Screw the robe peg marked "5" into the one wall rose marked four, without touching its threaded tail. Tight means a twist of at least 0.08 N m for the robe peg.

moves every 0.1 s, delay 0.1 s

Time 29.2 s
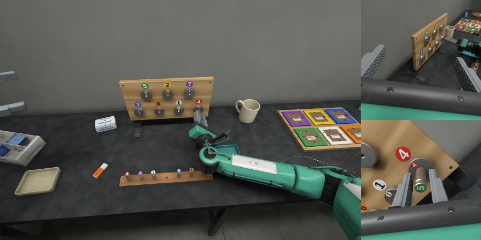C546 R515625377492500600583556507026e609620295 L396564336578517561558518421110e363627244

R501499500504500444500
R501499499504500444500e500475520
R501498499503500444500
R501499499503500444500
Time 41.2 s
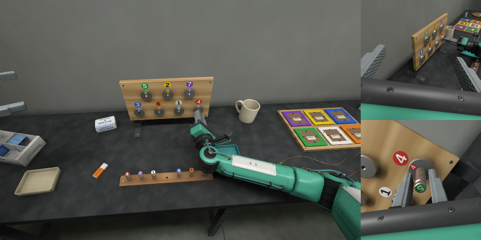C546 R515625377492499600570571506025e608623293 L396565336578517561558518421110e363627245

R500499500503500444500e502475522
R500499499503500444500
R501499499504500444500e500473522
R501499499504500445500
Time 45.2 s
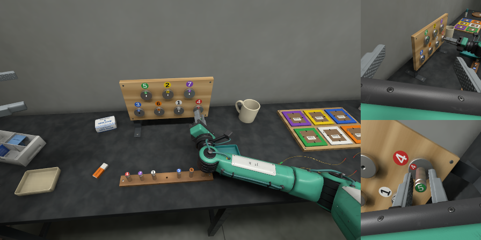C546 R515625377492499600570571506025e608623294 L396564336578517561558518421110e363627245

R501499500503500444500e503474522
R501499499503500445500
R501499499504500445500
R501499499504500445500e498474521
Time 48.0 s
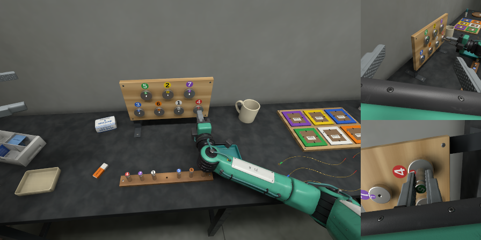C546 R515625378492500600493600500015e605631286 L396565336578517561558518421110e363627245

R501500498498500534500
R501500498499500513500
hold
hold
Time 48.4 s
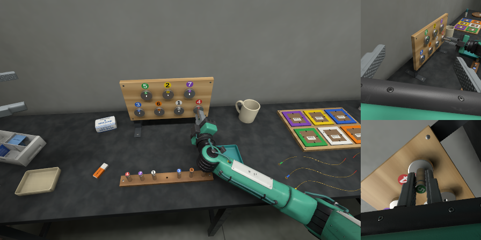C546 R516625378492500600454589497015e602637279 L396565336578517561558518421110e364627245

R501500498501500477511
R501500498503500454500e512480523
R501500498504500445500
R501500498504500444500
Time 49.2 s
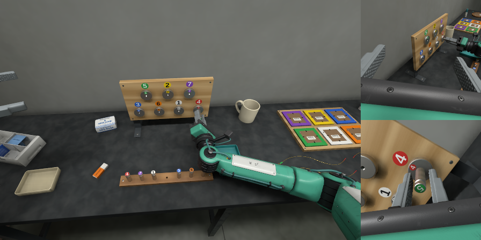C546 R515625377492500600570571506026e608623294 L396564336578517561558519421110e363627245

R500498500504500445500
R501498500504500445500
R501499499503501444500e500474521
R501499499503501445500
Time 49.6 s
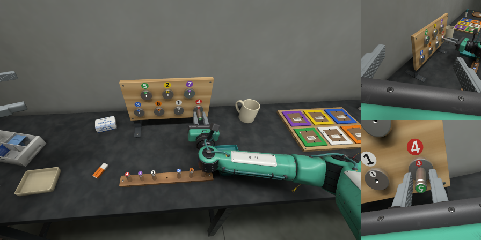C546 R515625377492500600600497508026e610612302 L396565336578517561558518421110e363627244

R500498500504500444500
R501499499504500444500e496472520
R501499499503500445500
R500499499503500445500
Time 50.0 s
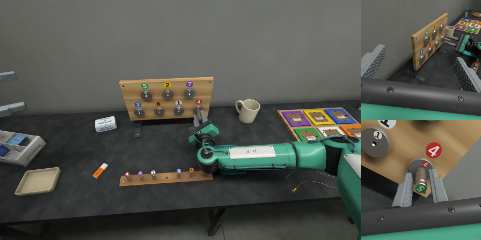C546 R515625377492499600565424504026e609601311 L396565336578517561558518421110e363627244

R500499499503500444500
R501498499503500453474e491473517
R501498499501500491500
R501499499498500531500
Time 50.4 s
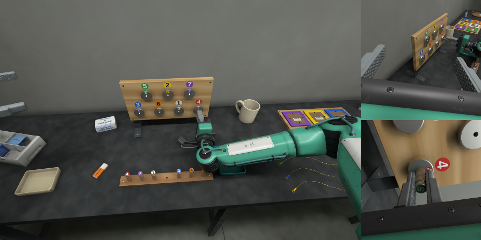C546 R516625377492500600500400500015e606590318 L396565336578517561558518421110e364627244

R501499499496500552500
R501499499496500556500
R501499499497500557500e505527482
R501499499497500556500
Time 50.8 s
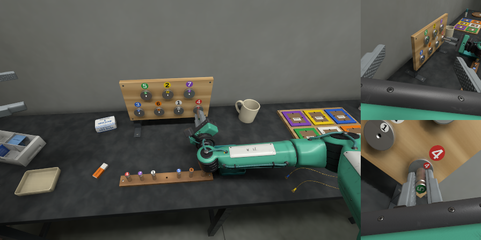C546 R515625377492500600567426505015e608599312 L396564336578517561558519421110e363627245

R501499499497500556500
R501499499497500556500
R501500499496500556500e499525482
R501500499496500555500
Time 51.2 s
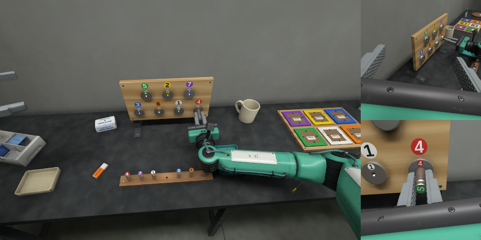C546 R515625378492500600600500508015e610610304 L396564336578517561558518421110e363627245

R501500499496501556500
R501500499496501555500e494524480
R501500499496500556500
R501500499496501556500e492523480
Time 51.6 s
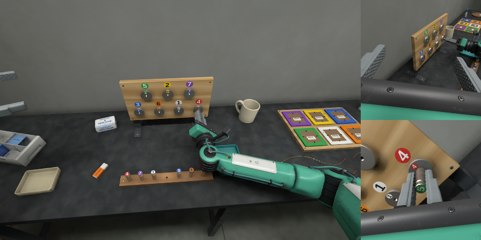C546 R515625378492500600568573506015e609621295 L396564336578517561558518421110e363627245

R501500499496501556500
R501500499496501556500
R501500499496501556500e486524477
R501500499496501552500
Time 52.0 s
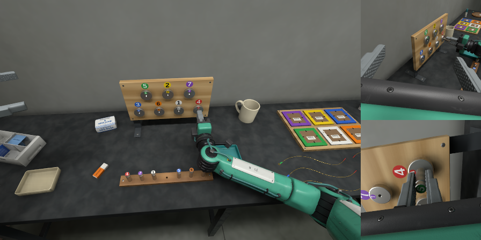C546 R515625378492500600492600500015e605631286 L396565336578517561558518421110e363627245

R501500499498501533500
R501500499499500512500
hold
hold
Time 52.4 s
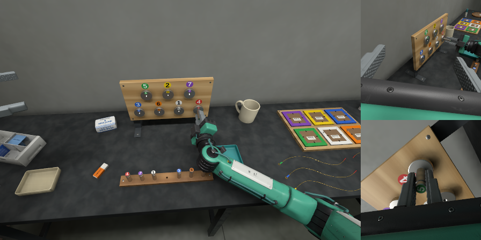C546 R515625378492500600455589497015e602637280 L396565336578517561558518421110e363627245

R501500499501500477510
R501500499503500454500e512480523
R501499500504500445500
R501498500504500445500e511475526
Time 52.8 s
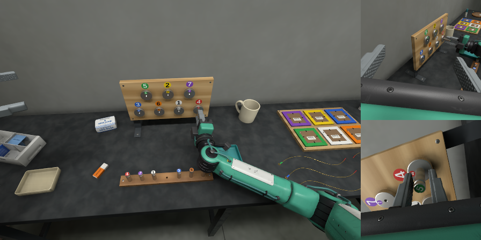C546 R515625378492500600495600500025e604633284 L396564336578517561558518421110e363627245

R501498499504500444500
R501499499504500445500
R501499499504500445500e505475523
R501499499504500444500
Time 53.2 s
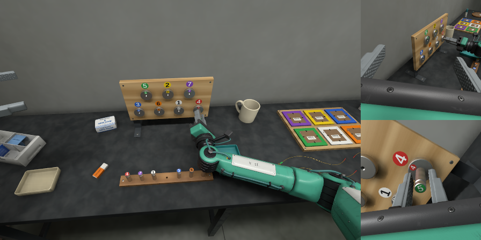C546 R515625378492499600570571506025e608623293 L396564336578517561558518421110e363626245

R501498500503500444500
R500499499503500444500e501474521
R500499499504500445500
R501499499504500445500
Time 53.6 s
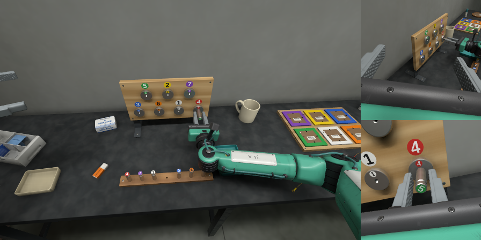C546 R515625377492500600600496508025e610612302 L396565336578517561558518421110e363627244

R501499500504500445500e497474520
R501498500504500445500
R501499499503500445500
R500499499503501445500e492471520
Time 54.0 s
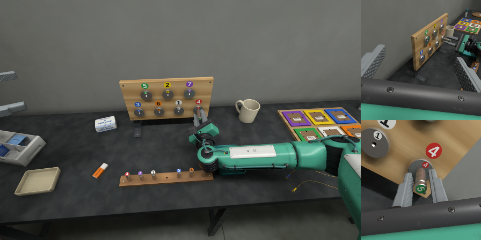C546 R515625378492499600565424505025e609601310 L396565336578517561558518421110e363627244

R500498499504500445500
R500498499503500452475
R501500499500500489500
R501499499498500532500
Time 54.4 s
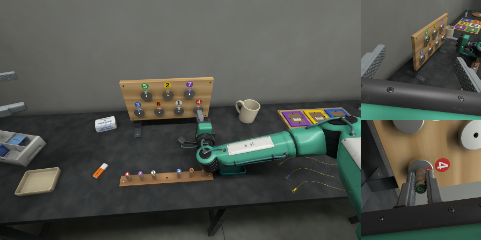C546 R515625377492500600500400500015e606590318 L396565336578517561558518421110e364627244

R501499499497500552500e507527484
R502499499496500556500
R501499499496500556500
R501499499496500557500e503527482
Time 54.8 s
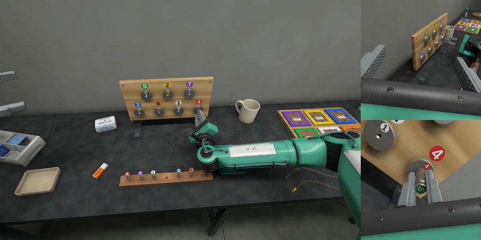C546 R515625378492500600567426505015e608598312 L396564336578517561558518421110e363627244

R501500499496500556500
R501500499496500557500
R501500499496500556500e499526480
R501500499496501556500
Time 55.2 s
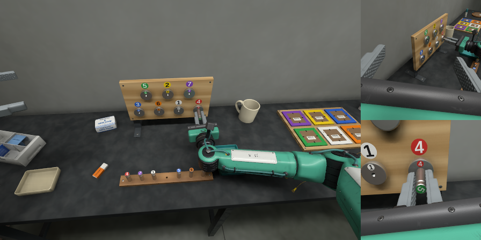C546 R515625378492500600600500508015e610610304 L396564336578517561558519421110e363627245

R501500499496501556500e496524481
R501500499496500556500
R501500499496501555500
R501500499496501556500e491525479
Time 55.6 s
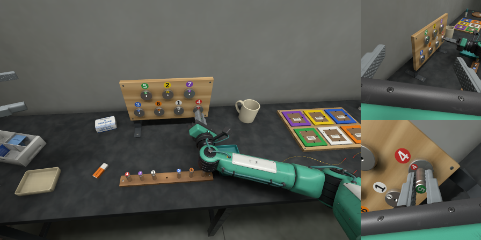C546 R515625378492500600575566506015e609620296 L396565336578517561558518421110e363627245

R501500499496501556500
R501500499496501556500e489523479
R501500499496501556500
R501500499496501552500
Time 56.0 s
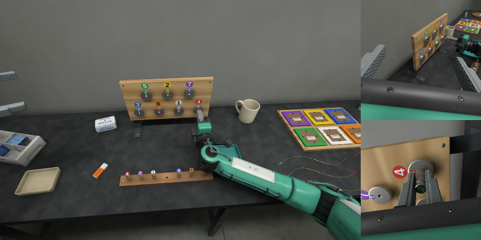C546 R515625378492500600503600500015e605631286 L396565336578517561558518421110e363627245

R501500499498501532500
R501500499499501512500
hold
hold
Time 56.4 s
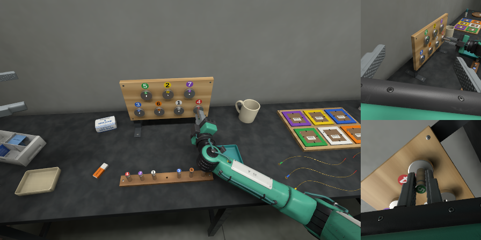C546 R515625378492500600454589497015e601637279 L396565336578517561558518421110e363627245

R501500499501500477511e507489513
R501500499503500454500
R500499499504500445500e512476526
R501498499504500445500
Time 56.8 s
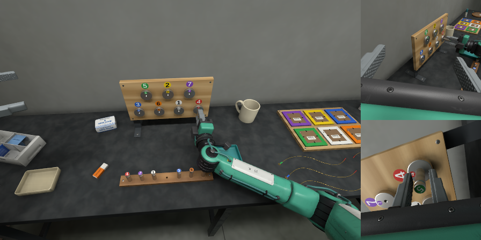C546 R515625378492500600495600500026e604633284 L396564336578517561558518421110e363627245

R501498499504500444500e509474525
R501499499504500445500
R501499500504500444500
R501499500504501444500e504475522
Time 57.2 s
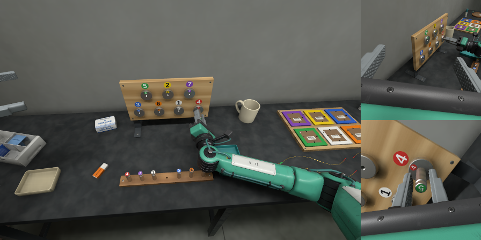C546 R515625378492500600562578505026e608623294 L396564336578517561558518421110e363627245

R501498499504500444500
R501499499503500444500
R501500499503500445500e500475521
R501499499504500445500
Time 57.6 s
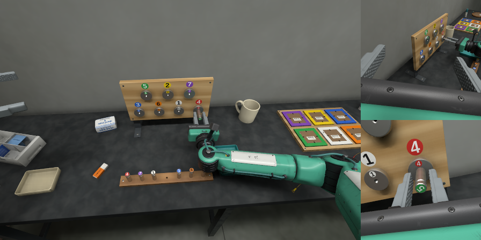C546 R515625378492500600599506508026e610613302 L396565336578517561558518421110e363627244

R501498500504500445500
R501498499503500445500e495472520
R500499499503500445500
R500499499504500444500
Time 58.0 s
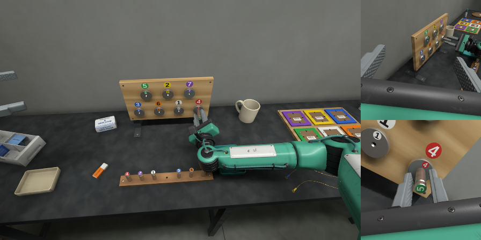C546 R515625378492500600573432506026e609601311 L396564336578517561558518421110e363626244

R500499499504500445500e490472519
R501498499503500451474
R501499500500500490500
R501500499498500532500
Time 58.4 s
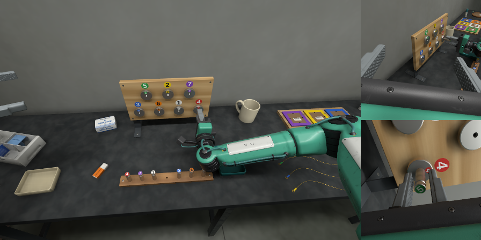C546 R515625378492500600502400500025e606589318 L396564336578517561558518421110e363627244

R501499499496500552500
R501499499496500557500e506528482
R501499499496500558500
R501499499496500556500
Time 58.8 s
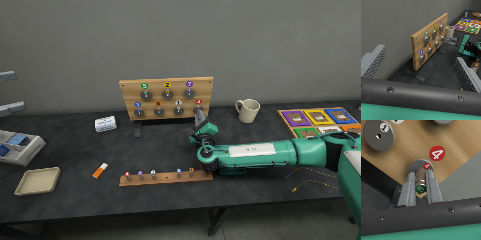C546 R515625378492500600567426506015e608599312 L396564336578517561558519421110e363627245

R501499499496501556500e502527482
R501499499497500555500
R501500499497500557500
R501500499496501556500e497525481
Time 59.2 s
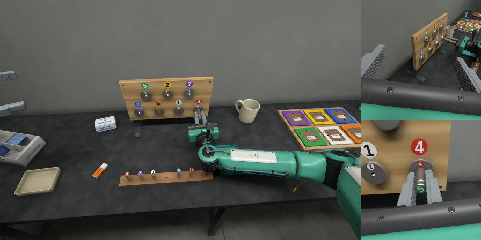C546 R515625378492500600600500508015e610610304 L396564336578517561558518421110e363626245

R501500499496501555500
R501500499496500555500
R501500499496500556500e493524480
R501500499496501555500
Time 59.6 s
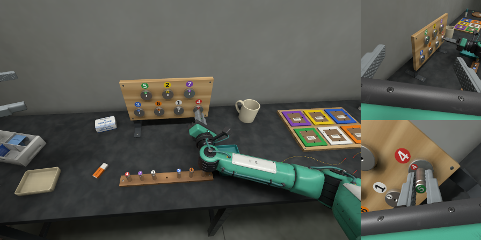C546 R515625378492500600568573506015e609621295 L396564336578517561558518421110e363627245

R501500499496501556500e490523479
R501500499496501556500
R501500499496501557500
R501500499496500553500e486523478
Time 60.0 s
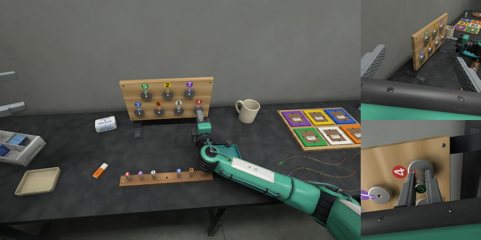C546 R515625378492500600492600500015e605631286 L396565336578517561558518421110e363627245

R501500499498500532500
R501500499499501512500
hold
hold
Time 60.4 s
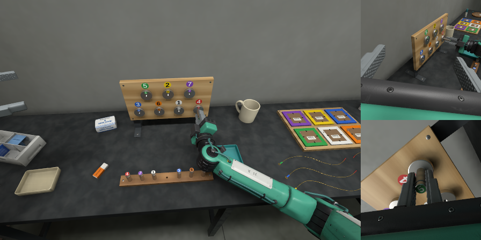C546 R515625378492500600454589497015e601637280 L396564336578517561558518421110e363627245

R501500499501500477511
R501500499503500454500e512479522
R501499499504500444500
R501498500504501444500
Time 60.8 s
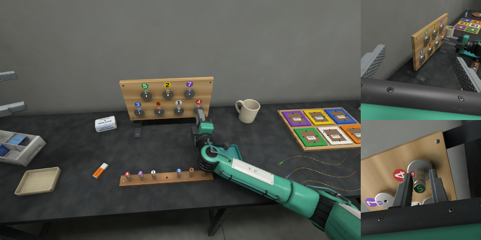C546 R515625378492500600496600500026e604633284 L396565336578517561558518421110e363627245

R501499499504500445500e508476524
R501499499504500445500
R501499499504500445500e506474523
R501499499503500444500
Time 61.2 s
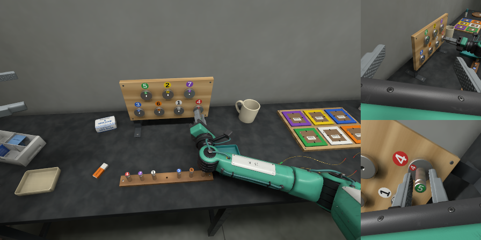C546 R515625378492499600570571506026e608623293 L396564336578517561558518421110e363627244

R501498500503500445500
R501499499504500445500e501475521
R501499499504500444500
R501499500504500444500
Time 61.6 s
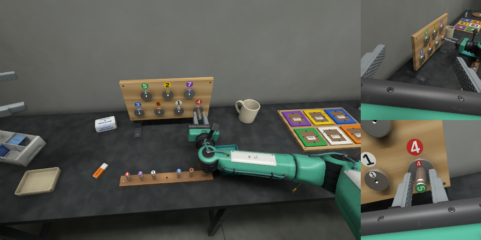C546 R515625378492499600600497508026e610612302 L396565336578517561558518421110e363627244

R500498500503500444500e497474520
R501498499503500445500
R501499499504500445500e494472520
R500499499504500444500
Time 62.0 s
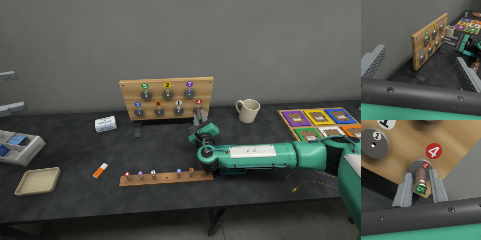C546 R516625378492500600565424505026e609601310 L396565336578517561558518421110e363627244

R500498499504500445500
R501499499503500452474
R501500499500500491500
R501499499497500532500e504515491
